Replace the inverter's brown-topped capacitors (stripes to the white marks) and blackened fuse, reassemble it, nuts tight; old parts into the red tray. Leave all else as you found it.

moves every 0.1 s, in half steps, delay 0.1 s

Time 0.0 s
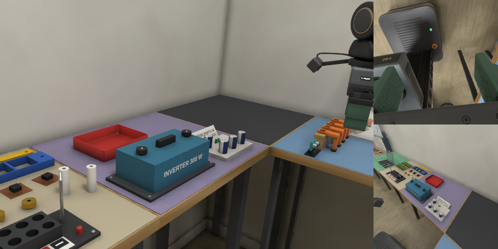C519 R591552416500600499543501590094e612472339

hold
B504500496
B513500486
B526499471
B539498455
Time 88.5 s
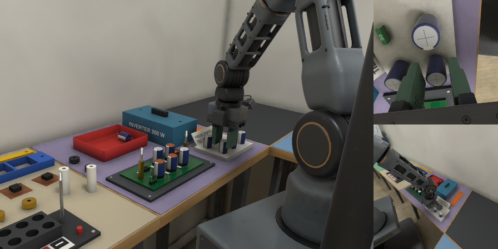C519 R532589467500600500580500440033e555479413

hold
R500500500
R500500500500500500467
hold
hold
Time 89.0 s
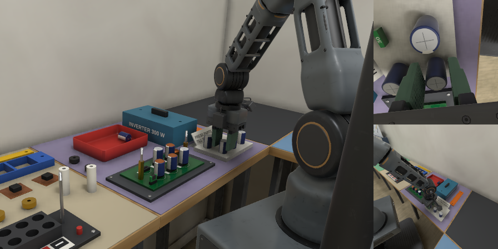C519 R532591467500600500580500440033e555479414

hold
hold
hold
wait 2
R500482500
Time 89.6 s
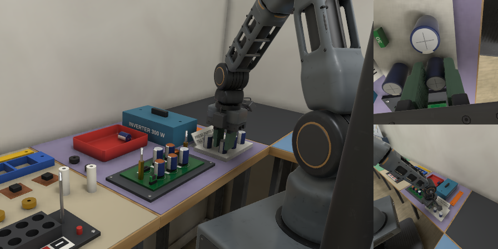C519 R532591467500600500580500440023e555479414

R498460497
R482432486
R460416471
R436422455
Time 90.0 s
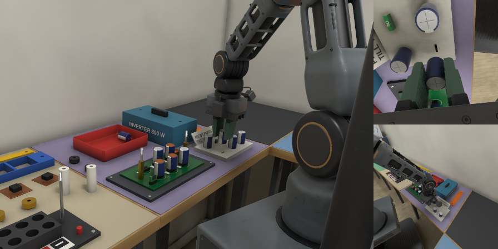C519 R529581465500600500580500440023e557477408

R418438440
R407460433
R403474428
R400488426
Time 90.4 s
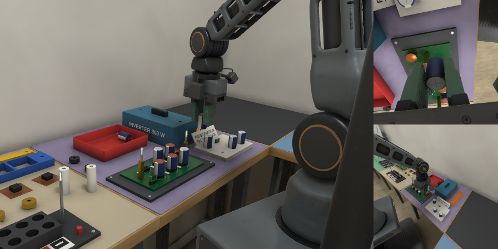C519 R512569453501600500580500440023e558474398

R398498427
R398514427
R404528433
R423552444
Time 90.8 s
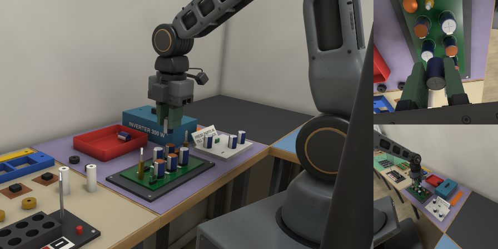C519 R494569440501600500580499440023e552475396

R444568460499502503500
R470562479
R487544491
R497522499
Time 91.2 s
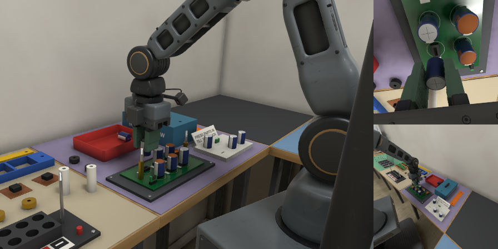C519 R482581431500600500580500440023e541478398

hold
R500502500
hold
R500502500
R500510500
R502518499
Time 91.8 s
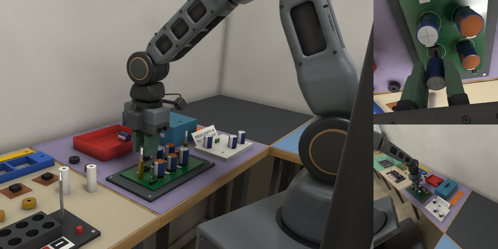C519 R482583430500600500580500440023e540479399

R502520499
R500518500
R500514500
R500514500
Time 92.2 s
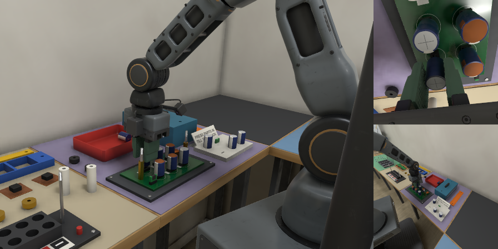C519 R482587430500600500580500439023e538480400

R500516500
R500522500
R500524500
R500526500
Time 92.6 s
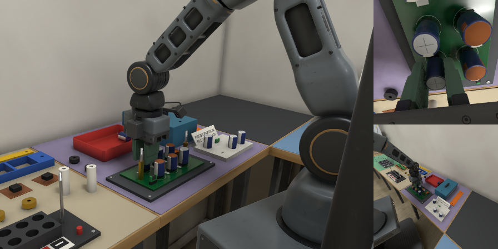C519 R482588430500600500580500439023e537481401

R500522500
hold
R500514500
R500506500
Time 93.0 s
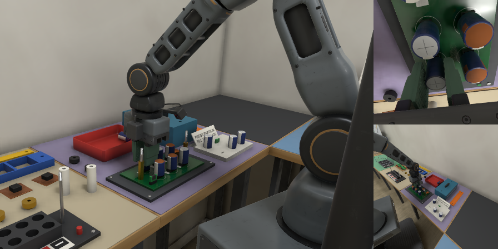C519 R482589430500600500580500440023e536481401

R500500500
R500496500
R500494500
hold
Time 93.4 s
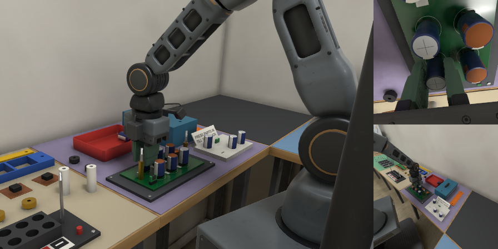C519 R482589430500600500580500439023e537481401

hold
R500496500500500500510
hold
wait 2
R500502500
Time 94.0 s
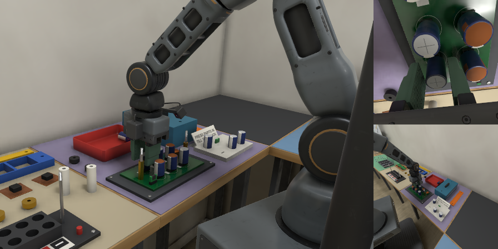C519 R482588430500600500580500439033e537481401

hold
hold
hold
R503484501
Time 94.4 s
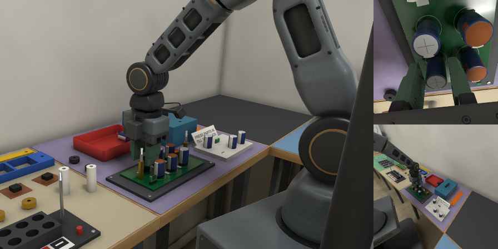C519 R482589430500600500580500439033e537481401

R506464506
R520444525
R537438548
R552464569
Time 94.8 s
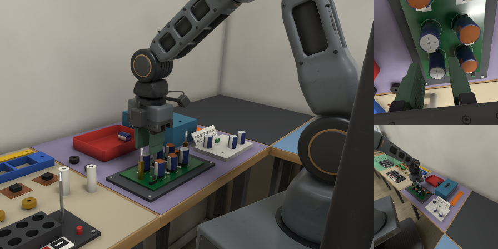C519 R484580434500600500580500440033e541479399

R559500579
R546538563
R529556539
R515552517
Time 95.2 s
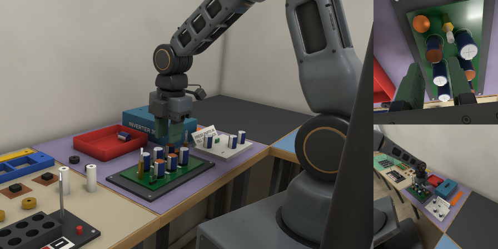C519 R495582448499600499580500439033e545478403

R506534506
R501516502
hold
hold
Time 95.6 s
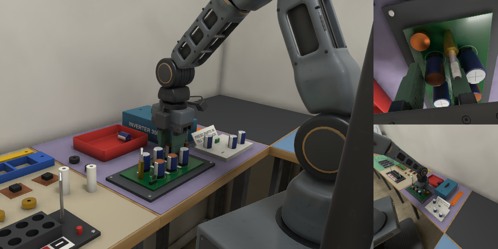C519 R496588449500600500580500439033e542480407

R500498500502500499466
hold
hold
hold
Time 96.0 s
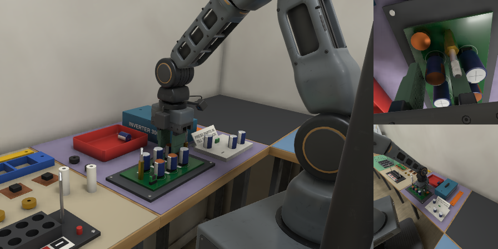C519 R496588449500600500580500440033e542480407

hold
hold
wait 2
R500490500
R498478501
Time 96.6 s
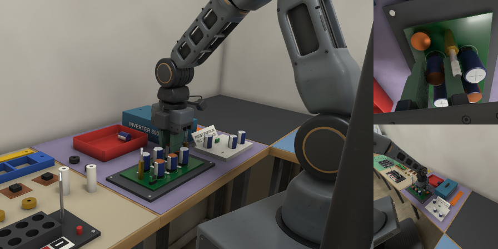C519 R496588449500600500580500440023e542480407

R492464505
R475458513
R445466532500498500500
R416474550
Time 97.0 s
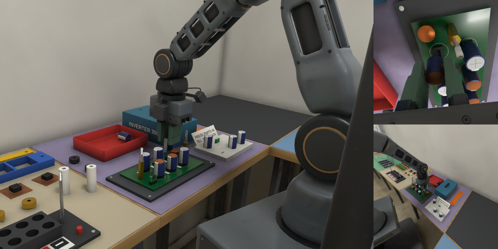C519 R493582450500600500580500439023e543479406

R400484558
R396488560500498500500
R400490558
R411494551
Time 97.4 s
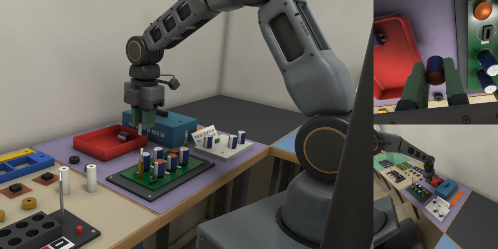C519 R474577461501600500580499441023e531488414

R440504535
R466512521
R486510508
R497504502
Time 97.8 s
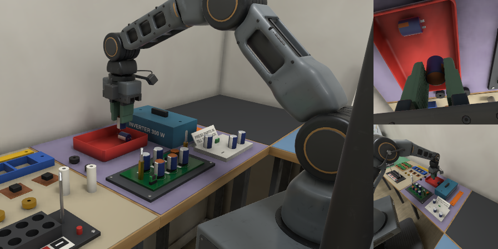C519 R460578469501600500581499441023e522498420

hold
hold
R502514503
R506528506498498501500
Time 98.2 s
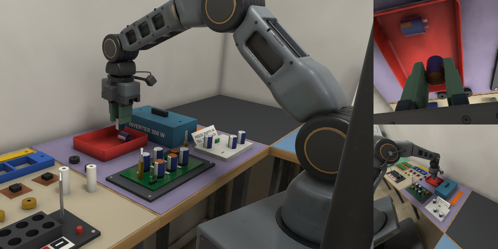C519 R460579470500600500581500441023e522499420

R506546506
R502552503
R498546501
R500530500500500500510
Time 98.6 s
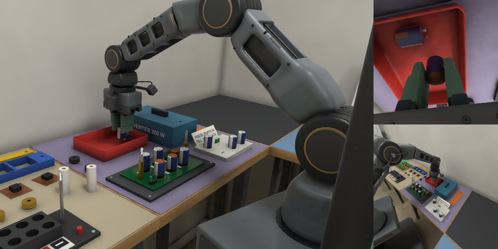C519 R460587471500600499581500442023e520501422

hold
R500504500
hold
R500500500
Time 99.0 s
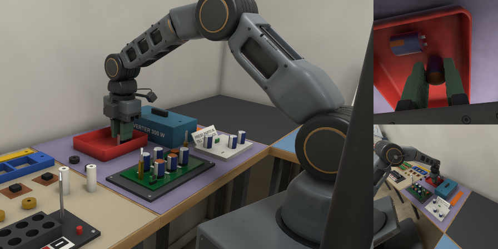C519 R460591471500600499581500442023e520503423

hold
hold
hold
hold
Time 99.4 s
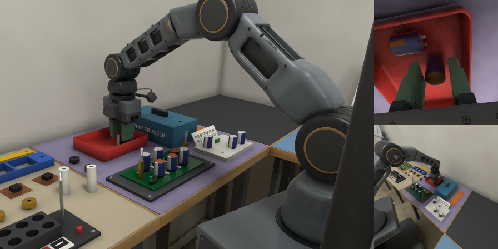C519 R460591471500600499581500442033e520503423

R500484500
R503466501
R517442501
R534432502
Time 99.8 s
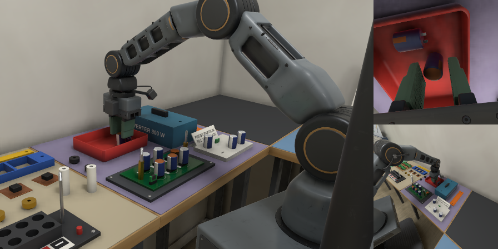C519 R460589471500600499581500442033e520502422

R566442504500502500500
R594464507
R611486508
R613500507
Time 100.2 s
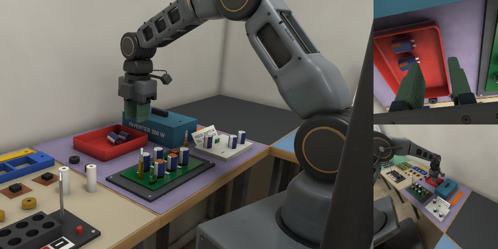C519 R473576472500600500581500441033e530491419

R613510507
R611512508
R611512508502502499500
R613512507
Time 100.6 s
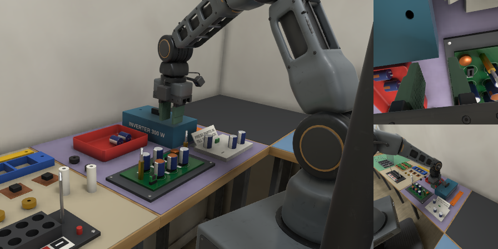C519 R494577473499600500581500441033e542484416

R601512507
R585514508499500498500
R555516506
R527518502
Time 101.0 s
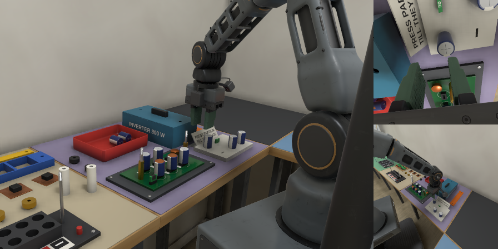C519 R518580475499600500580501440033e551480414

R510512501
hold
R500500500
hold
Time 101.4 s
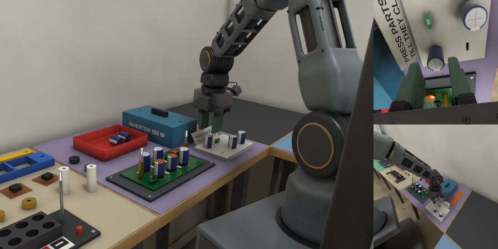C519 R522582475500600500580500440033e552480415

R500502500
R500510500
R497520499
R497532499
R500538500
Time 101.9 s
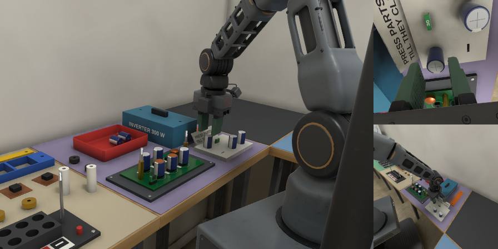C519 R521584475500600500580500440033e552481416

R500532500
R500522500
hold
R500502500
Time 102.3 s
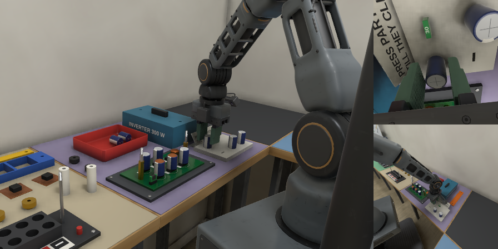C519 R521590475500600500580500440033e550483419

hold
R500500500500500500467
hold
hold
hold
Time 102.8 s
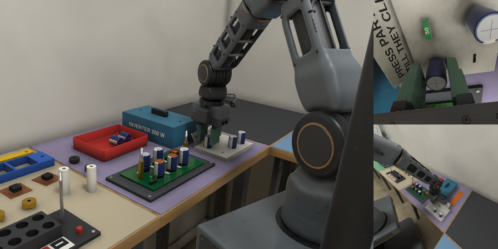C519 R521591475500600500580500440030e550483420

hold
hold
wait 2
R499484498
R494468494
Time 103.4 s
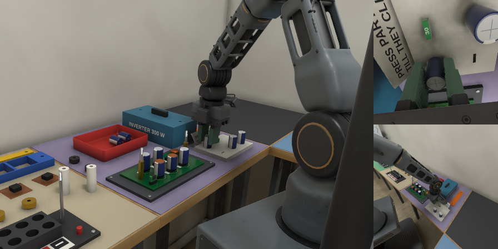C519 R521591475500600500580500440023e550483420

R477448479
R460438459
R446432444
R440434438
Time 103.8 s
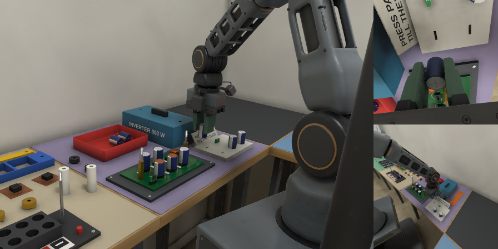C519 R516580469500600500580500440023e551479412

R435438434
R432448432
R437484438
R448526450
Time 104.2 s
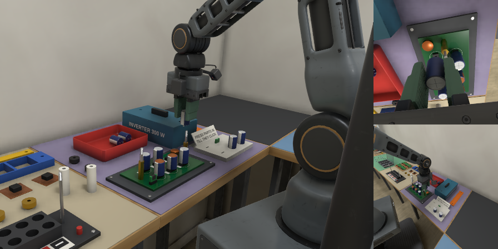C519 R502568455500600501580500440023e552476402

R464558466
R479572482
R493558493
R497538499
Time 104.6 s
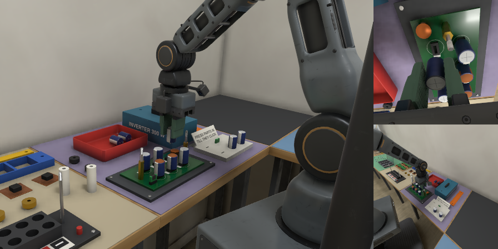C519 R496580449501600500580500440023e547478403

R500516500
hold
hold
R500508500
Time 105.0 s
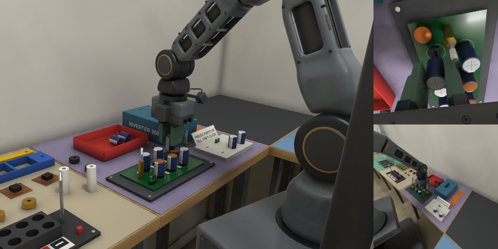C519 R495583449500600500580500440023e544479405

R500518500
R500522500
R498518501
R500514500
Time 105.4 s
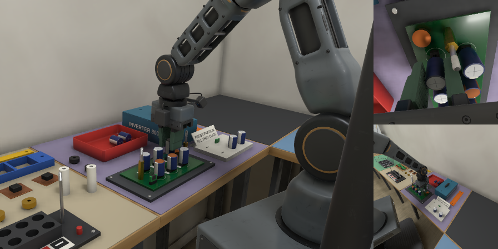C519 R496586449500600500580500440023e543480406

R500514500
R500516500
R500522500
R500524500
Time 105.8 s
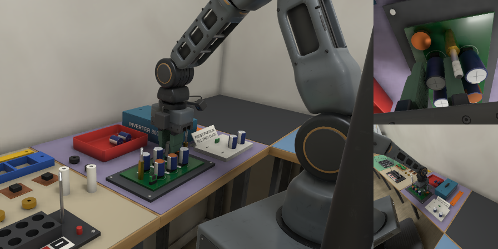C519 R495588449500600500580500440023e542480407

R500526500
R500522500
hold
R500514500
R500506500
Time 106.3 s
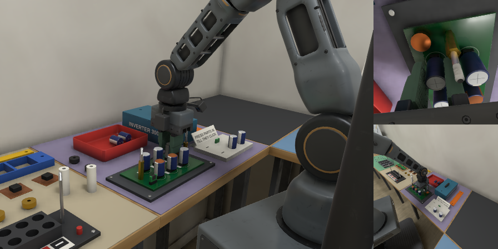C519 R495589449500600500580500440023e541481408

R500500500
R500496500
R500494500
hold
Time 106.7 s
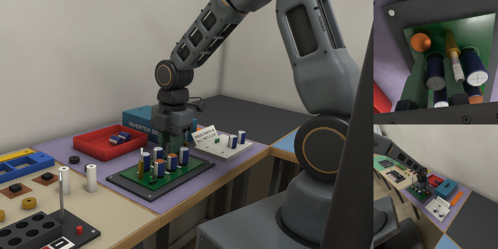C519 R495589449500600500580500440023e542481407

hold
R500496500500500500510
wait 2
R500498500
hold
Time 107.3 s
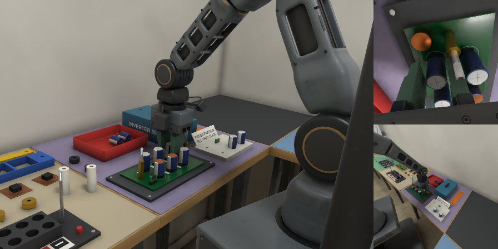C519 R495589449500600500580500440030e542481407

R500502500
hold
hold
R500484500
R501464497
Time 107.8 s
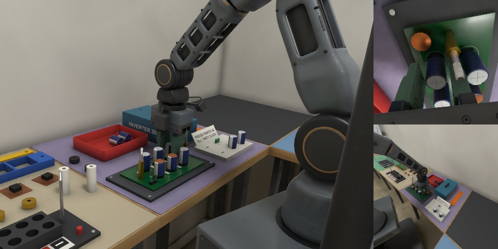C519 R495588449500600500580500440033e542481407

R502440485
R505432466
R508460441
R509504424
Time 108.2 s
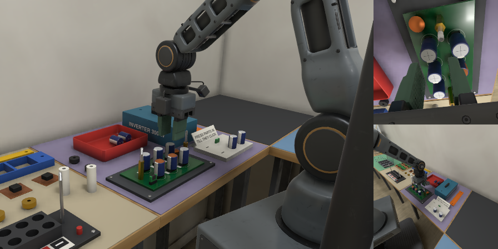C519 R496576444500600500580500440033e548477401

R507542439
R504558465
R500552486
R501532494
